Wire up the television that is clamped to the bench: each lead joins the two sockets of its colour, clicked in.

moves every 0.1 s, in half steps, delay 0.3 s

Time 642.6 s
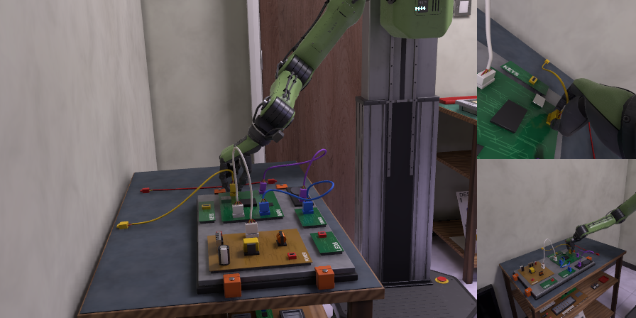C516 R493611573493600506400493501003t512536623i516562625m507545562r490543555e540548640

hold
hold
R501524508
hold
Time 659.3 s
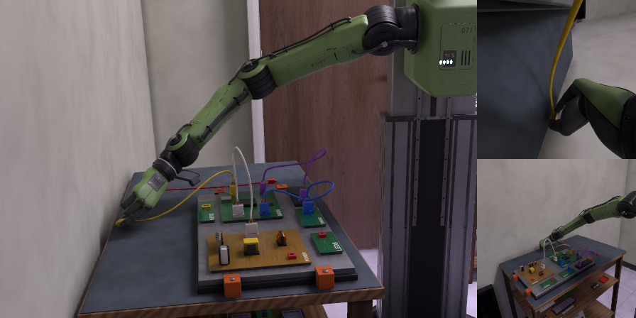C516 R427618547425566505497504400004t515534624i515562625m507545563r490543556e512545604

R502444502e496442500
R502448502e498446500
R502452502e500452500
R502450500e498450500
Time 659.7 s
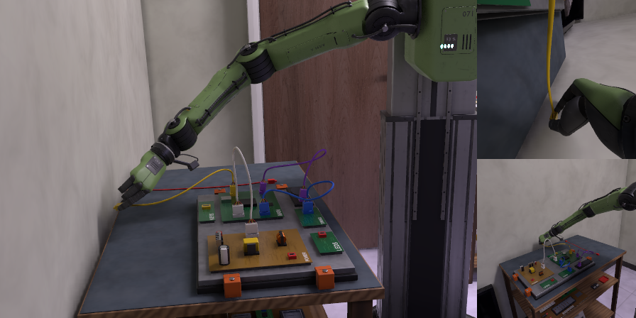C516 R427606547425566505497504400004t515534624i515562625m507545562r490543556e511532604

R502450500e498450500
R502452500e500452500
R504450502e498450500
R502452502e500452500
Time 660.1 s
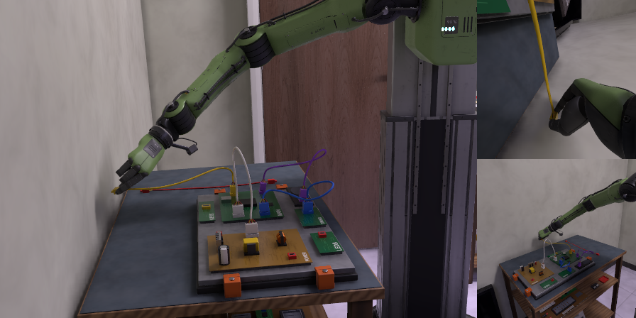C516 R426596547425566505497504400004t515534624i515562625m507545562r490543556e511521604

R502450502e500452500
R502452500e500454500
R502450500e500450500
R504452500e500450500
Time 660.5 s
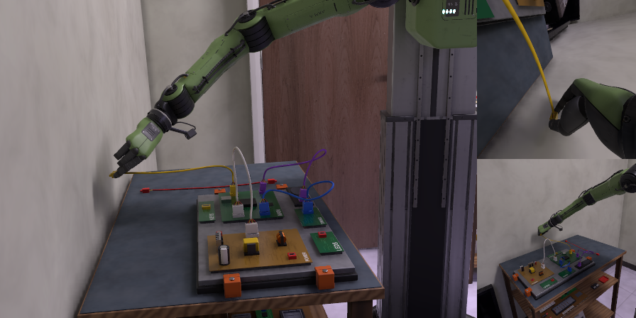C516 R426587547425566505497504400004t515534624i515562625m507545562r490543556e511514604

R504452502e500452500
R502458502e502458500
R502466502e506470501
R502478500
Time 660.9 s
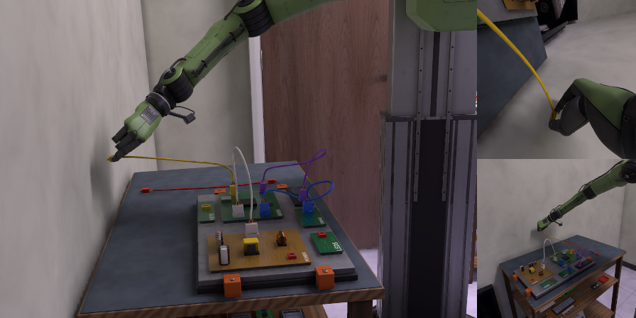C516 R427576547425566505497504400004t515534624i515562625m507545562r490543556e511502604

hold
hold
hold
hold
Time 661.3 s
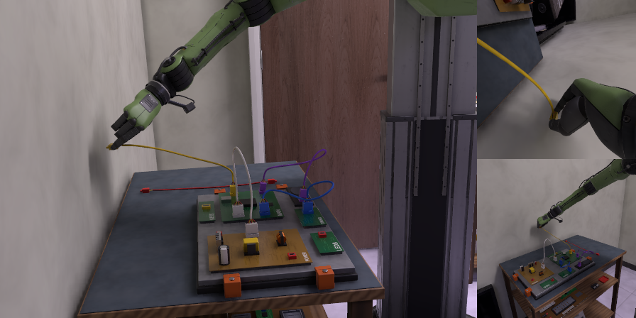C516 R427572547425566505497504400004t515534624i515562625m507545562r490543556e512497604

hold
R508504499494510495500
R514514498487522486500t502518494i503482494
R527526497474538477500
R537534492463548468500t502517494
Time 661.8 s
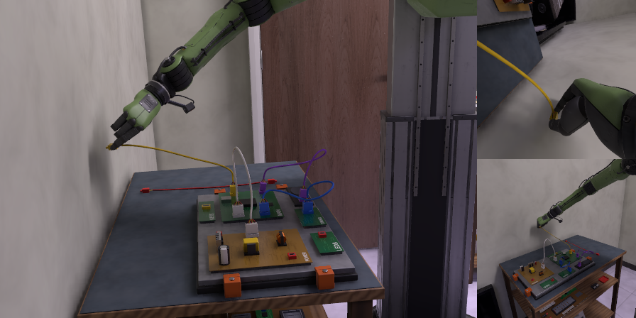C516 R427572547425566505496504400004t515534624i515562625m507545562r490543556e512497604

R549534475454552462500
R553526460452548464500t502516495i503483494
R545512455461534473500
R533502460474518483500
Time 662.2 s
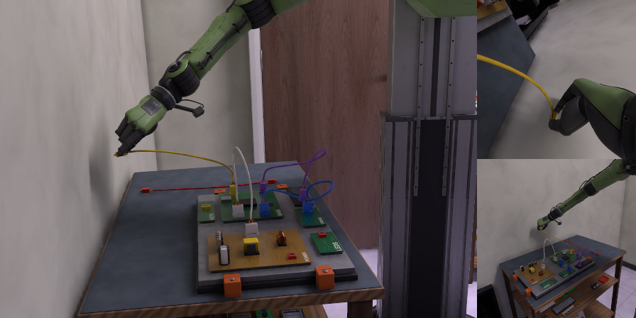C516 R433578546441580509468487406005t515534624i515563625m507545562r490543556e513501605

R517498476487506492500
R507500491
hold
hold
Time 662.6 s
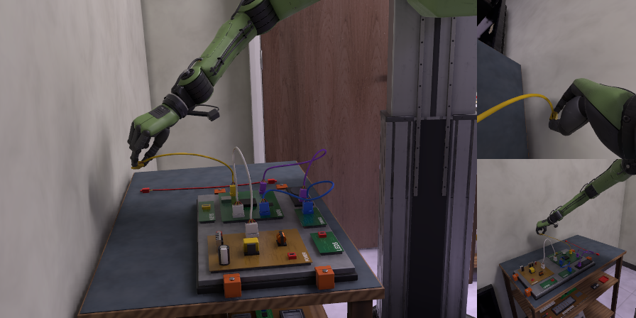C516 R442581537456590500446474420005t515534624i516562625m507545562r490543556e514503605

R500498500500500500500 B499500500
B490500500
B475500500
B460500500
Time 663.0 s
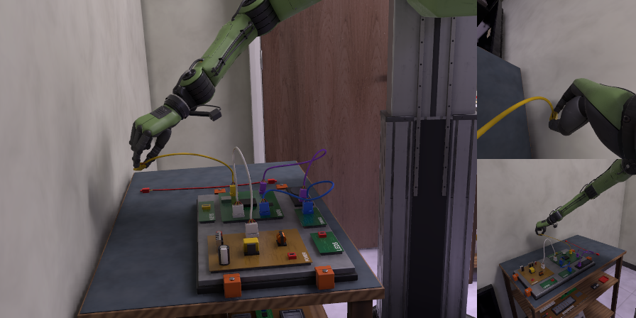C516 R442581536457590498446473421005t515534624i516562625m507545562r490543556e514504605

B452500501
B452500501
B460500501
B476500501
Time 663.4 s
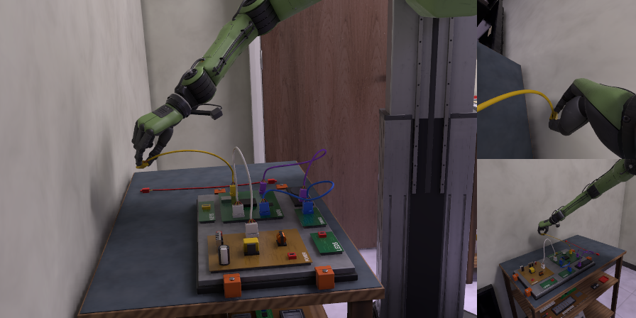C516 R443581544457590499445473421005t515534624i516562625m507545562r490543556e515504614

hold
hold
hold
hold
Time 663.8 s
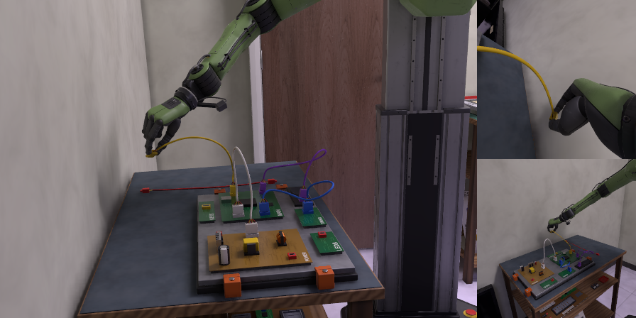C516 R445580562457590498446472421005t515534624i516562625m507545562r490543556e517504630

hold
hold
hold
hold
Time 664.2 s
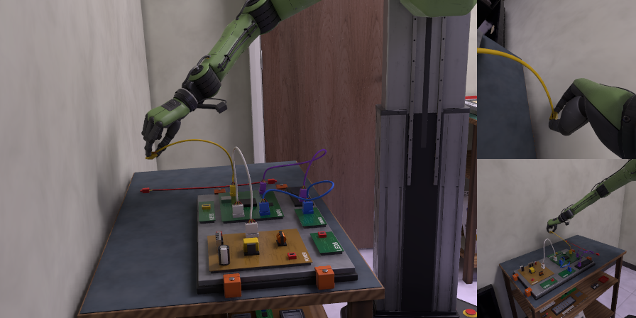C516 R445581560457590498446473420005t515534624i516562625m507545562r490543556e517504629

hold
hold
R509502495493506493500
R518506486482514486500
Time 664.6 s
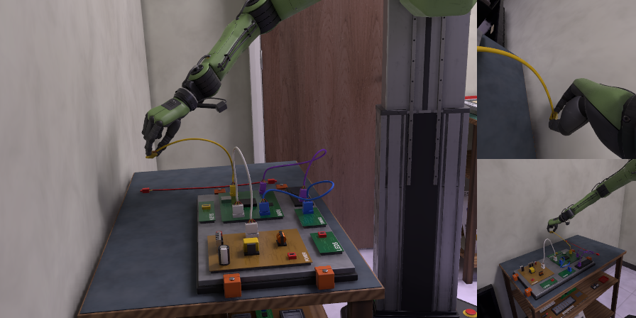C516 R445581561457590498446473421005t515534624i516562625m507545562r490543556e517504630

R533512474467528474500
R544516469458536465500
R552520470452542458500
R557526476453542456500
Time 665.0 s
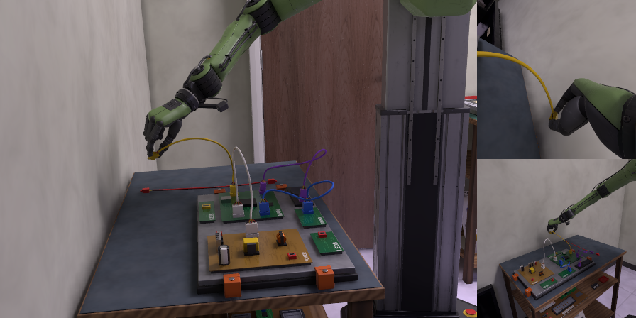C516 R448582559463593493439470427005t515534624i516562625m507545562r490543556e518505630

R566534484455544455500
R573546492459544455500
R576562503467544456500
R571574510474540463500
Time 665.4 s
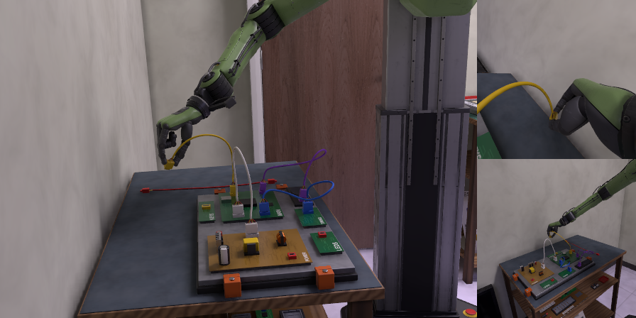C516 R459587552485594469413473459005t515534624i516562625m507545562r490543556e521511631

R547568509487526476500
R520552504495512489500
R504530500
hold
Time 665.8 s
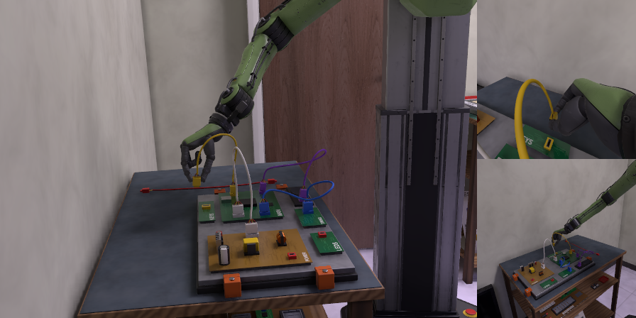C516 R475600552499587451401494492005t515534624i516562625m507545562r490543556e529522633

hold
hold
hold
R500504500
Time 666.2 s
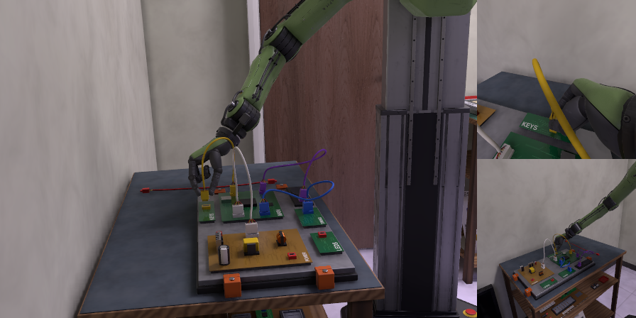C516 R476605552500587450400497494005t515534624i516562625m507545562r490543556e531525632

R502508500502498500500
R502510500
R502508500502498500500
R502506500
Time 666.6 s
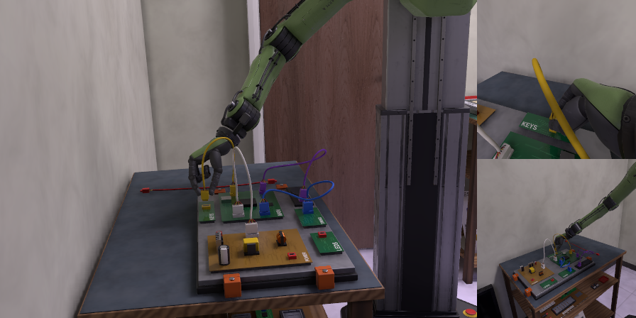C516 R476605552500587451400497494005t515534624i516562625m507545562r490543556e532526631

R502506500
hold
hold
hold
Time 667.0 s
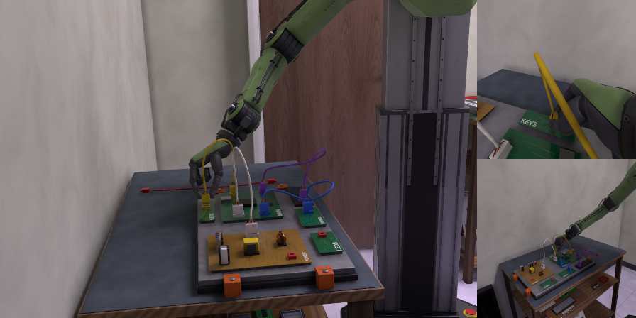C516 R476607552501588452400497493005t515534624i516562625m507545562r490543556e532527631

hold
R500500500
R500502500
R500504500500498500500
hold
R500504500
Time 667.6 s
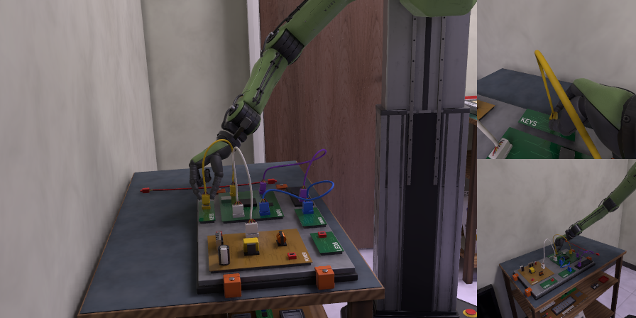C516 R476608552501588452400497493005t515534624i516562625m507545562r490543556e532527630

hold
R502504500
R502504502
hold
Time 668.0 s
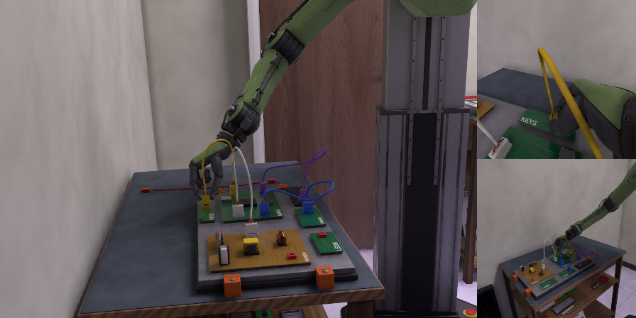C516 R476608552501588452400497492005t516534624i516562625m507545562r490543556e533527630

R500504502
R500504500
hold
hold
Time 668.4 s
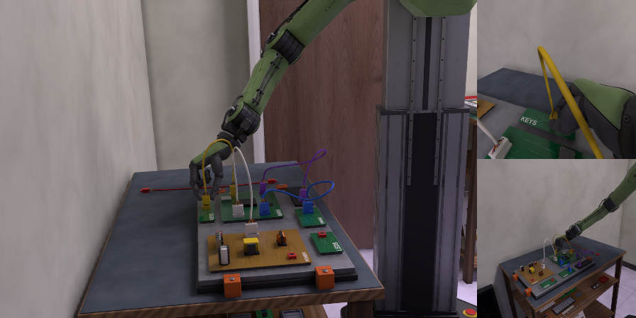C516 R476608552501588452400497492005t516534624i516562625m507545562r490543556e533527630

hold
hold
R502504500506502503500
R502502500511502505500t501515495i502484495
R502502498517502506500
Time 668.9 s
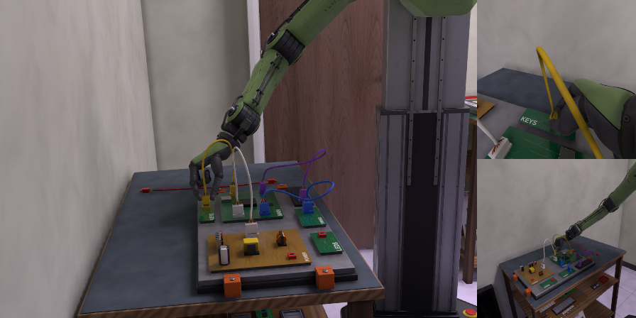C516 R476608552501588452400497492005t516534624i516562625m507545562r490543556e533527630

R502502498519502508500
R502502498519502506500t501514496i503485495
R500502500519502506500
R500502500519502506500
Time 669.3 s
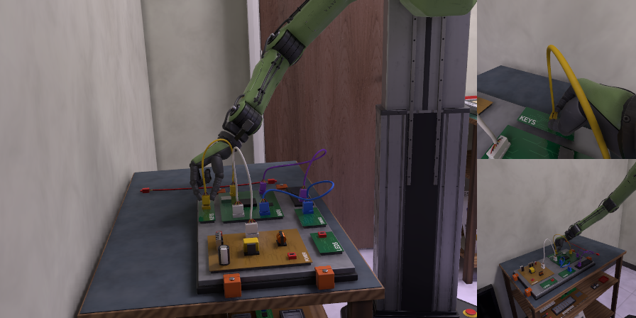C516 R476608552497591459400494492005t516534624i515562625m507545562r490543556e533528629

R500502500520504504500
R500502498522504505500
R500504500522504503500
R500504500522502503500
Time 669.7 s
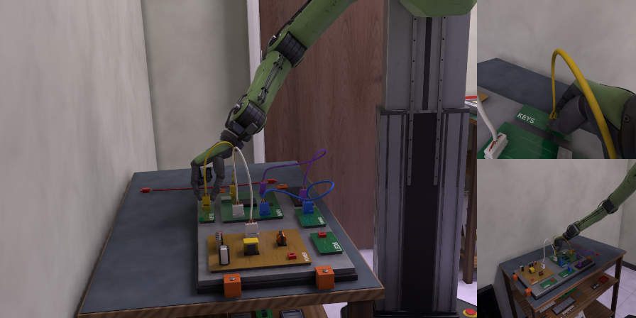C516 R476608552493596471401490493005t517534624i516562625m507545562r490543556e534530625

R498502502520502500500t499514495i501485495
R498500500520502500500
R498502500518504500500
R500502500516502500500
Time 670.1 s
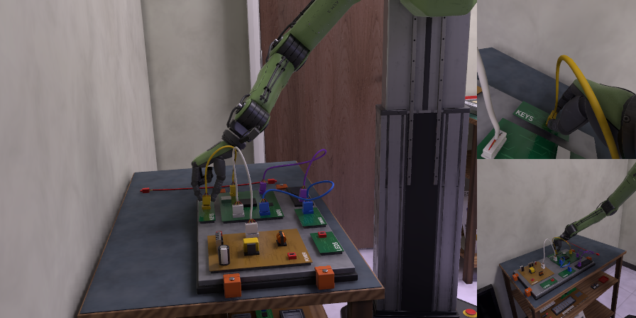C516 R477609552491598484401490493005t517534625i516562625m507545562r490543556e535531622

R500500500510500499500
R500500500506500499500
hold
hold
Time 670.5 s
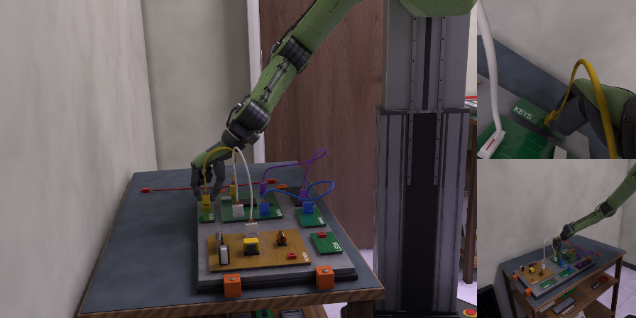C516 R476609552491600497401491494005t516534624i515562625m507545562r490543556e536533616

R500500500500500500500
hold
hold
hold
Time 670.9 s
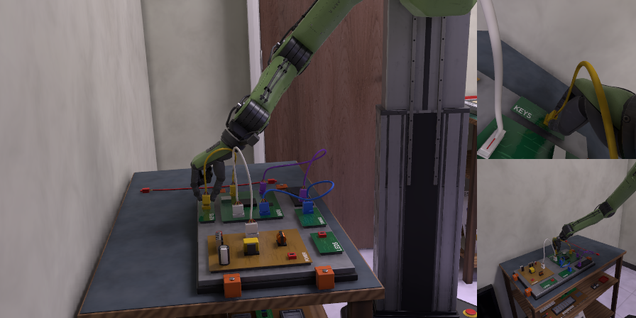C516 R476609552491600499401491494005t516534624i515562625m507545562r490543556e537533616

hold
hold
hold
hold
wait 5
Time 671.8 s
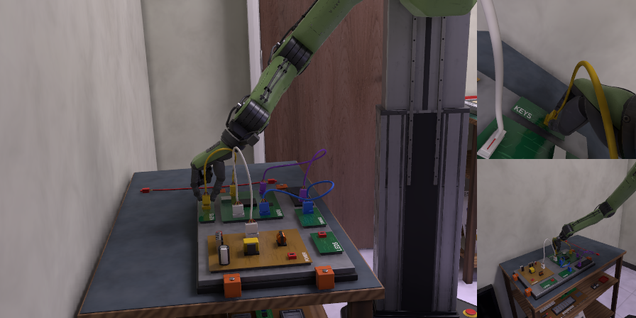C516 R476609552491600499401491494005t516534624i515562625m507545562r490543556e537533616

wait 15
Rt499514495
hold
hold
R500500502
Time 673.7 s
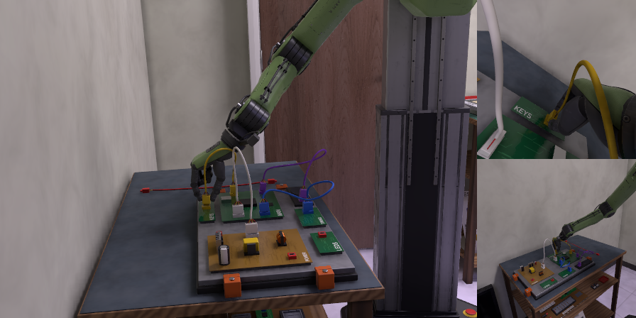C516 R476609552491600499401491494005t515534624i515562625m507545562r490543556e537533616

hold
hold
hold
hold
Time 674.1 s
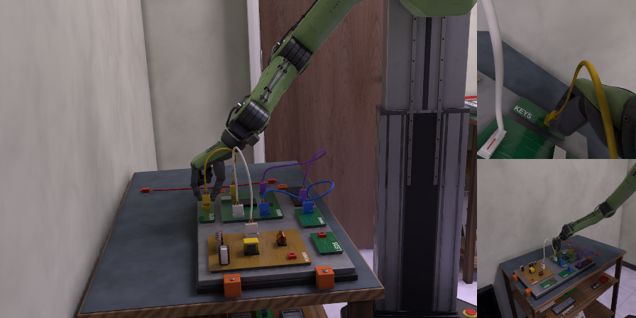C516 R476609552491600499401491494005t514534624i515562625m507545562r490543556e537533616

hold
Rt503514496
hold
hold
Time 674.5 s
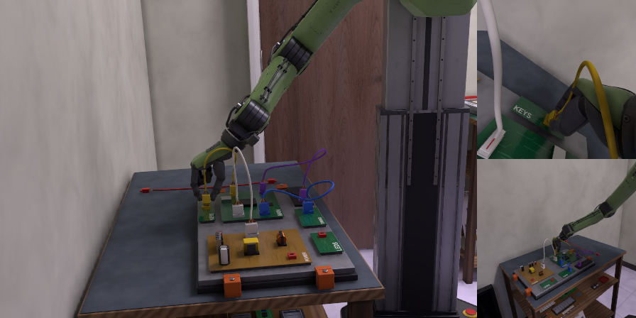C516 R476609552491600499401491494005t513534624i515562625m507545562r490543556e537533616

hold
hold
hold
hold
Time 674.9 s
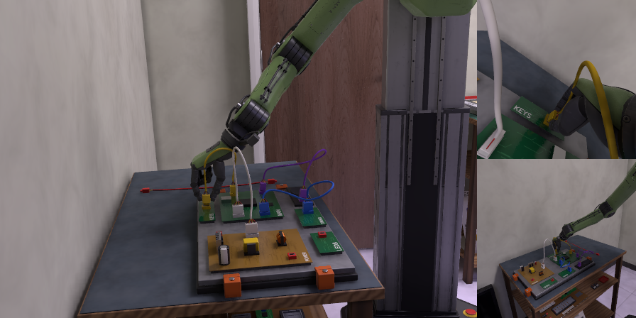C516 R476609552491600499401491494005t515533624i515562625m507545562r490543556e537533616

hold
hold
hold
hold
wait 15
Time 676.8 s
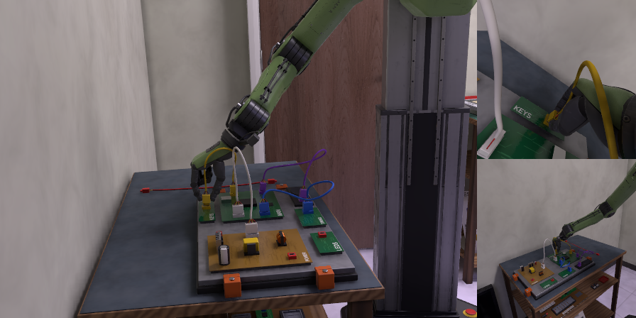C516 R476609552491600499401491494005t515533624i515562625m507545562r490543556e537533616

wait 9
Rt503514496
hold
hold
hold
hold
